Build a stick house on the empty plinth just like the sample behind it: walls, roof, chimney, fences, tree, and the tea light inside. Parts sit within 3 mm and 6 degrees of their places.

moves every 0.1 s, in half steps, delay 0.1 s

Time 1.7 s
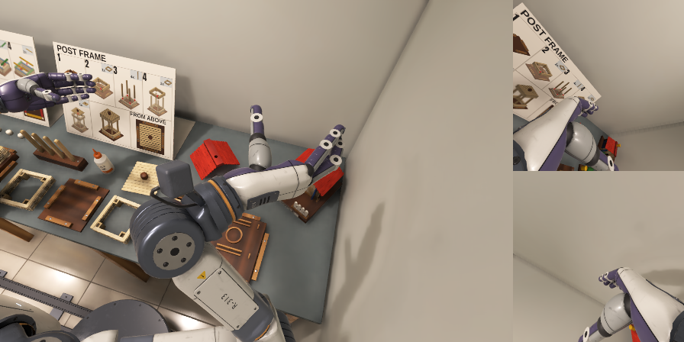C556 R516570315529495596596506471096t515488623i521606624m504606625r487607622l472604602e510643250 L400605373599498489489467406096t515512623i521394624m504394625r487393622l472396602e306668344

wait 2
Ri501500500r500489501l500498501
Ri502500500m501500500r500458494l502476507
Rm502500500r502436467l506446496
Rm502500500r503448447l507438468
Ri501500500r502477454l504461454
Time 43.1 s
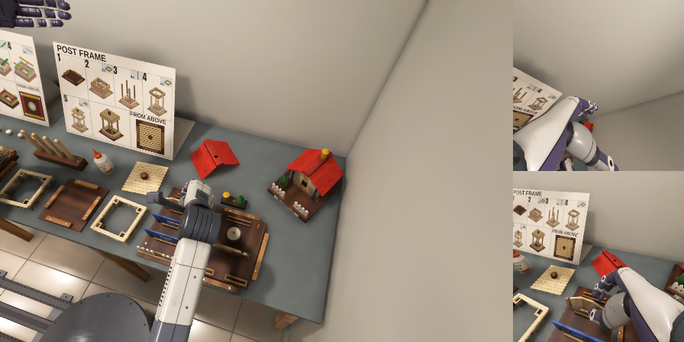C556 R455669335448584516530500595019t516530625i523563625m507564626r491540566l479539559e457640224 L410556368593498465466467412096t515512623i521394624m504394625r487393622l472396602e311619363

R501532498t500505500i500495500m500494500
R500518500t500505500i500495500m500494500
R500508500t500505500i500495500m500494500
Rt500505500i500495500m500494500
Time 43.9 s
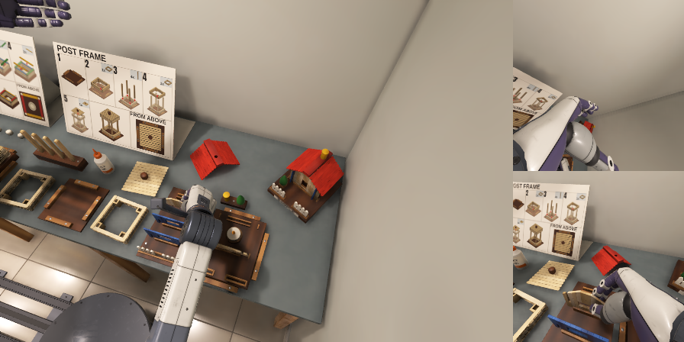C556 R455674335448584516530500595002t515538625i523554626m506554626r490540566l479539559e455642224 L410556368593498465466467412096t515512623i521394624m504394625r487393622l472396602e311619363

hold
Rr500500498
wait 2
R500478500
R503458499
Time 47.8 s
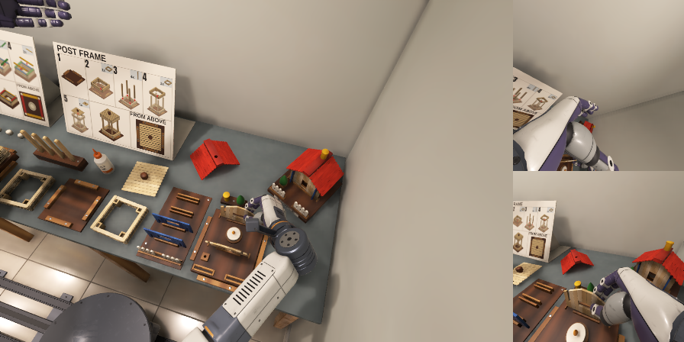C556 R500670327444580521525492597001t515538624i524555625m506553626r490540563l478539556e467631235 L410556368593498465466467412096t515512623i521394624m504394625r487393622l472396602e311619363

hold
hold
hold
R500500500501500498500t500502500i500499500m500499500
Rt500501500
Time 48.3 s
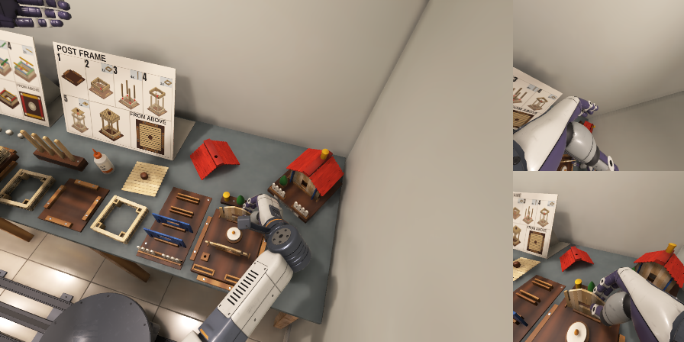C556 R499671327448583519524493597001t515538624i524555625m506553626r490540563l478539556e467632233 L410556368593498465466467412096t515512623i521394624m504394625r487393622l472396602e311619363

Rt500499500i500501500m500501500
Rt500497500i500503500m500503500
Rt500495500i500506500m500506500
Rt500493499i500508500m500510499r500500501l500500501
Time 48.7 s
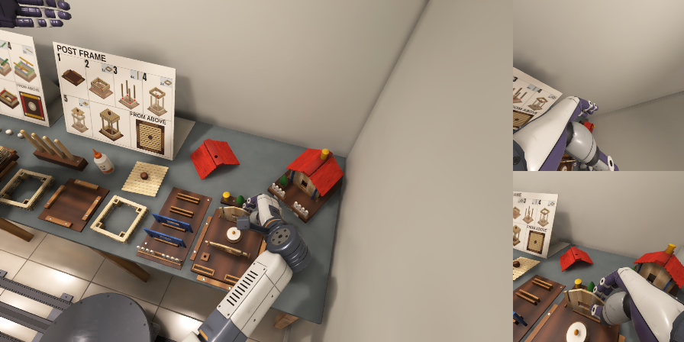C556 R499671327448583519524492597004t515536625i524556625m506554626r490540563l478539556e467632233 L410556368593498465466467412096t515512623i521394624m504394625r487393622l472396602e311619363

Rt500495500i500505501m500507500r500500502l500500502
hold
R500496500i500501500m500501500r500500502l500500502
R500480500l501500501
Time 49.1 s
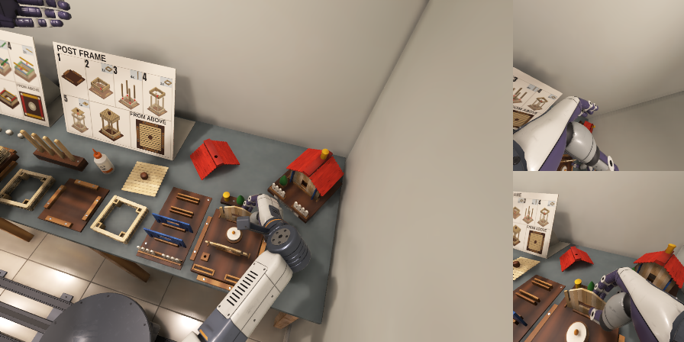C556 R499671327448583519524492597018t515530624i524563626m506563626r490540564l478539558e467632233 L410556368593498465466467412096t515512623i521394624m504394625r487393622l472396602e311619363

R498458499r500500501l501500501
R496430500499500497500
R487414499496502494500
R467428500493502481500
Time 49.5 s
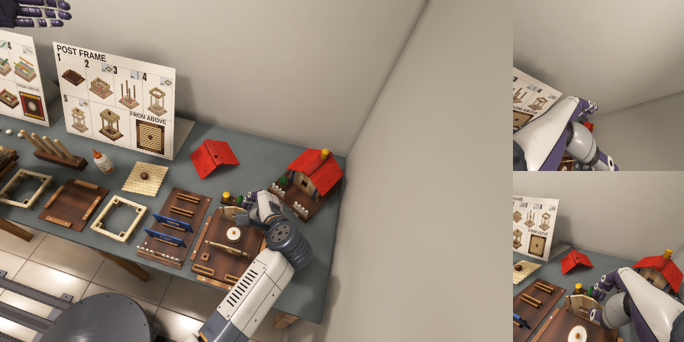C556 R498664327449584519524493597019t515530625i524563625m506563625r490540566l479539559e468630231 L410556368593498465466467412096t515512623i521394624m504394625r487393622l472396602e311619363

R445458499491504472500
R432488499490504464500
R428502498491504463500
R430510498489504462500
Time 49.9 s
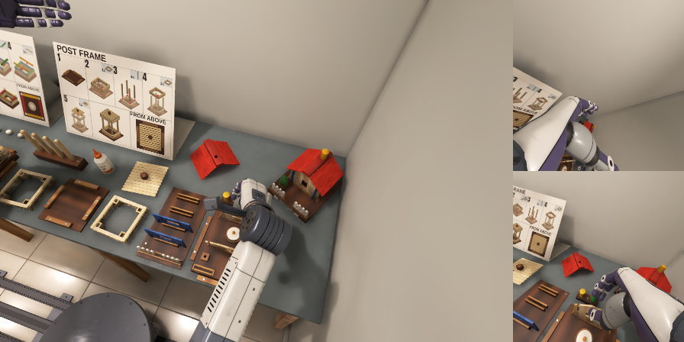C556 R489655327467593515526494596019t515530625i524563625m506563625r490540566l479539559e469628221 L410556368593498464466467412096t515512623i521394624m504394625r487393622l472396602e311619363

R430512498488504464500
R430512498488504464500
R430512498490502464500
R430514498491502463500
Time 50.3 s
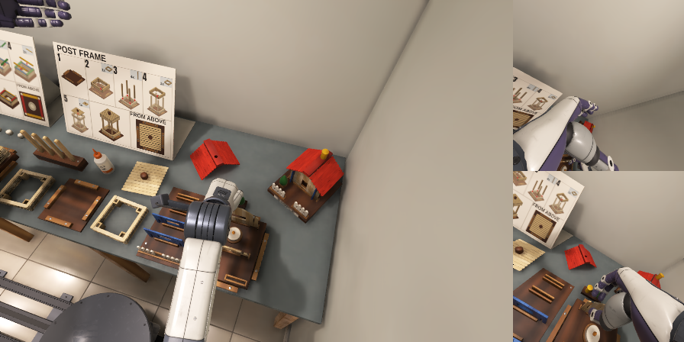C556 R478657326488599509527494596019t515530625i524563625m506563625r490540566l479539559e468629218 L410556368593498464466467412096t515512623i521394624m504394625r487393622l472396602e311619363

R432514499489504462500
R429514500489504462500
R432512499489504462500
R432514499489504462500
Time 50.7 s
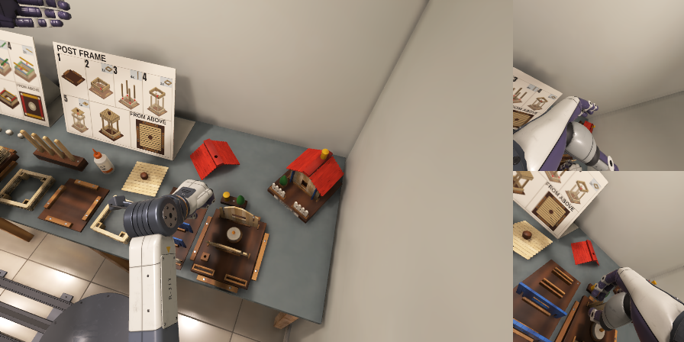C556 R465660325513599502527494596019t515530625i524563625m506563625r490540566l479539559e464634221 L410556368593498465466467412096t515512623i521394624m504394625r487393622l472396602e311619363

R432516499489504462500
R438526500489504466500
R445538499491504472500
R465542499494502480500
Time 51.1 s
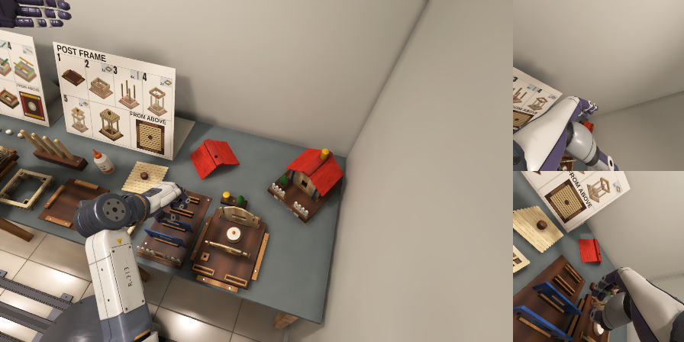C556 R453663325537593495528494596019t515530625i524563625m506563625r490540566l479539559e457641229 L410556368593498465466467412096t515512623i521394624m504394625r487393622l472396602e311619363

R483538499
R496526498
R500514500
R500506500500500500500
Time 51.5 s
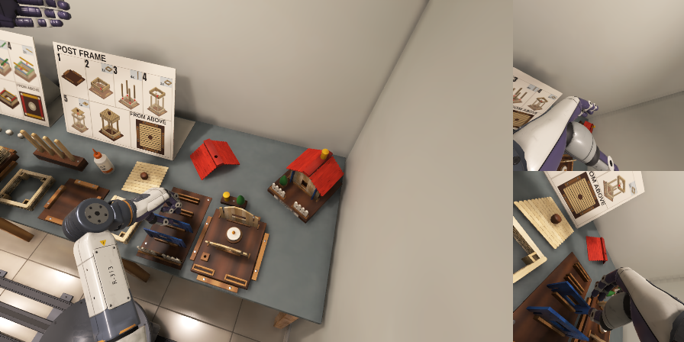C556 R449669325545589492529494596019t515530625i524563625m506563625r490540566l479539559e452644230 L410556368593498465466467412096t515512623i521394624m504394625r487393622l472396602e311619363

hold
hold
hold
hold
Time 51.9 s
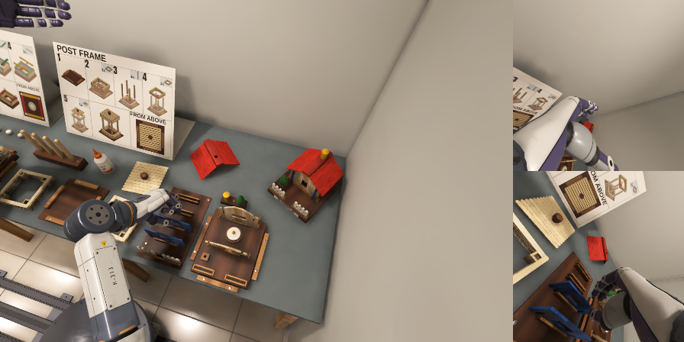C556 R449670325545589492529494596019t515530625i524563625m506563625r490540566l479539559e452644230 L410556368593498465466467412096t515512623i521394624m504394625r487393622l472396602e311619363

R500512500
R501526498t500506500i500496500m500495500
R499534497
R499530497t500506500i500496500m500495500
R500518500t500506500i500496500m500495500
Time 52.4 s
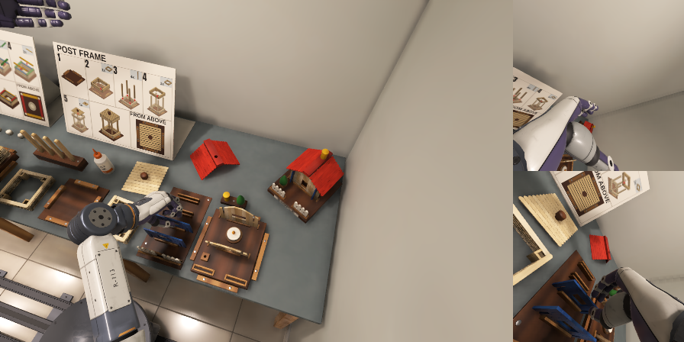C556 R449674324545589492529494596012t515534625i524561625m506560625r490540566l479539559e451645229 L410556368593498465466467412096t515512623i521394624m504394625r487393622l472396602e311619363

Rt500505500i500496500m500495500
Rt500505500i500496500m500495500
R500500500t500502500i500495500m500499500
Rt500501499i500496500
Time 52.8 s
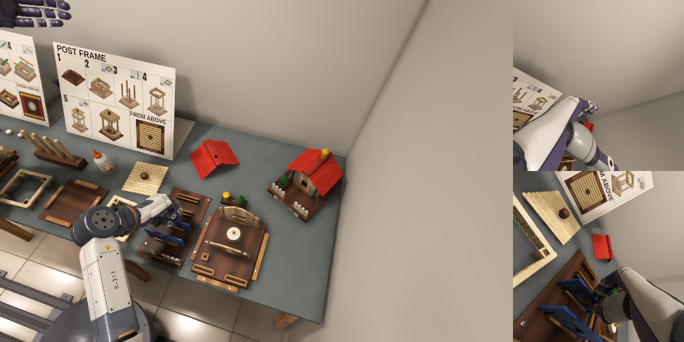C556 R449676324545589492529494596002t515538625i524556625m506555626r490540566l479539559e451645228 L410556368593498465466467412096t515512623i521394624m504394625r487393622l472396602e311619363

Rt500503499i500498500m500498499
Rt501506498i499500499m500497498r500500499l500500499
Rm500497499r500500498
Rl500500498
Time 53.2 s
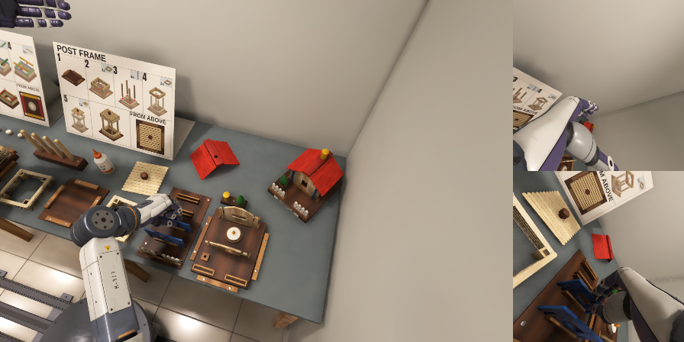C556 R449676324545589492529494596001t515538625i524554626m507555626r490540566l479539559e451645228 L410556368593498465466467412096t515512623i521394624m504394625r487393622l472396602e311619363

Ri500499500r500500498
hold
R500488500
R500468500
R502446501500498500500
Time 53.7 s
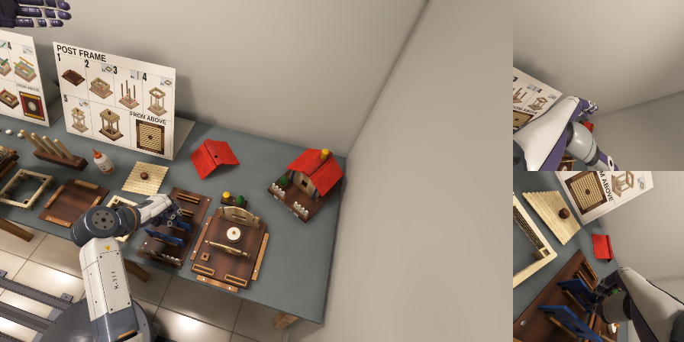C556 R449675324545589492529494596001t515539625i524555626m507555626r490540563l479539557e451645228 L410556368593498465466467412096t515512623i521394624m504394625r487393622l472396602e311619363

R509432500500494500500e528480511
R520432496500484500500
R534442494500472500500
R542458491500464500500
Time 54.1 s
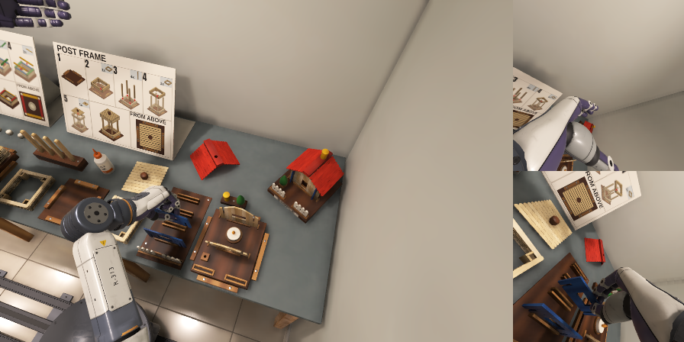C556 R450664324546589495524493597001t515539625i524556626m507555626r490540563l479539557e456642229 L409556369593498465466467412096t515512623i521394624m504394625r487393622l472396602e311619363

R549466490500460500500
R549474490500460500500
R551476490500458500500
R549478490500458500500t499504499i499498499
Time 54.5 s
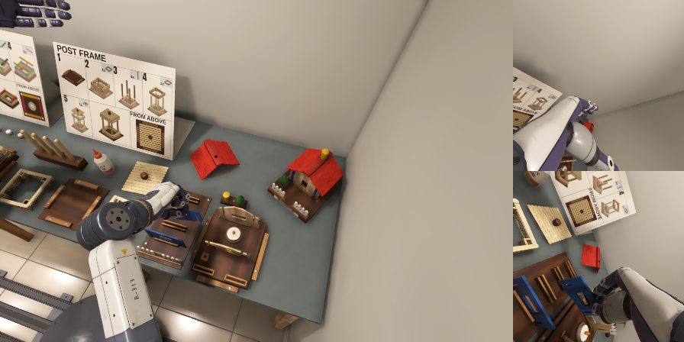C556 R459657323546589506499494600001t515539625i524556626m507555626r490540563l479539557e467630220 L410556368593498464466467412096t515512623i521394624m504394625r487393622l472396602e311619363

R549478490499458502500
R551478490499458502500
R551476490502458501500
R552478489502458501500
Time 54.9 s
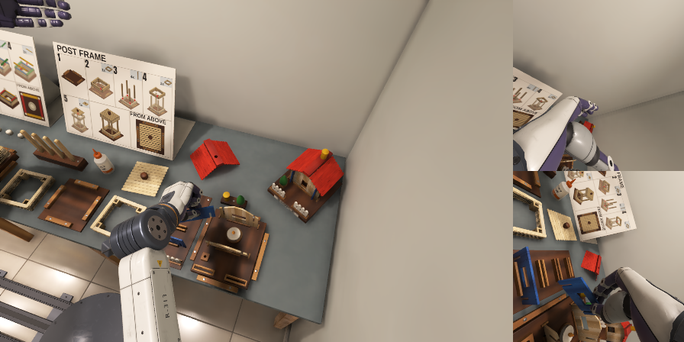C556 R468653322542589518471494596001t515539625i523555625m507555626r490540563l479539557e476614211 L410556368593498465466467412096t515512623i521394624m504394625r487393622l472396602e311619363

R552478489500458500500
R553476491499460502500
R551476490499460502500
R553476491500458500500
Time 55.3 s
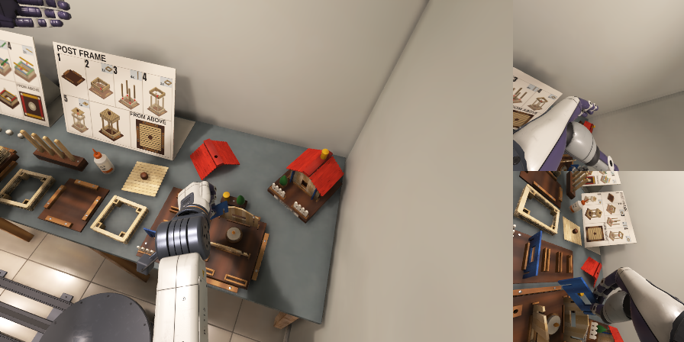C556 R479648320535589530444494582001t515539625i523555625m507555626r490540563l479539557e481597205 L410556368593498465466467412096t515512623i521394624m504394625r487393622l472396602e311619363

R550478492500458500500
R550478492502458501500
R550478492501458503500
R550478492500456500500
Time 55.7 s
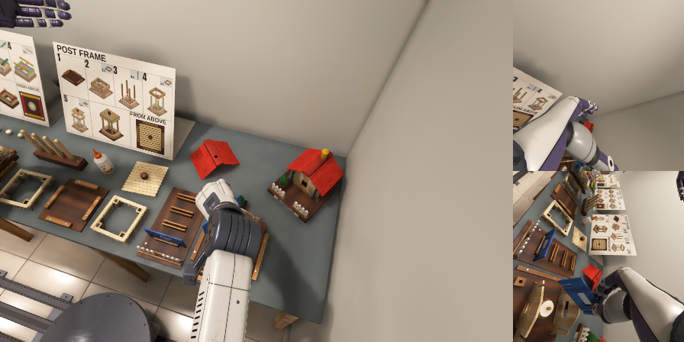C556 R488644319527589538426494567001t515539625i523555625m507555626r490540563l479539557e482597207 L410556368593498465466467412096t515512623i521394624m504394625r487393622l472396602e311619363

R551478495500456500500
R549490494500458500500
R547506493500462500500
R536532494498472499500
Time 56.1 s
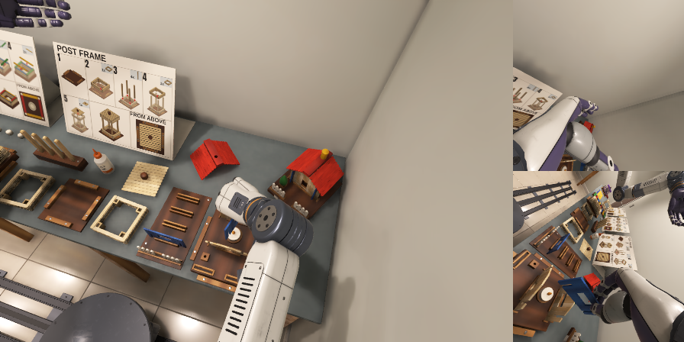C556 R498640317513588545409493540001t515539625i523555625m507555626r490540563l479539557e483602217 L410556368594499465466467412096t515512623i521394624m504394625r487393622l472396602e311619363

R519558498498484499500
R507568499
R501556498
R500538500
